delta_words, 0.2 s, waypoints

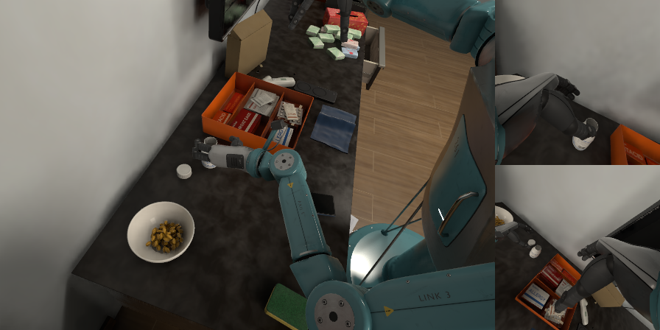R 190 269 616, 0 100 0, -95 0 30, 96, tips 15 -12 123, 21 106 124, 4 106 125. L -19 520 487, -29 47 83, 95 1 33, 74, tips 15 -2 124, 22 -91 125, 4 -91 125. Camera 679, 9 77 63, 99 -12 0

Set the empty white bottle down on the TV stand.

done
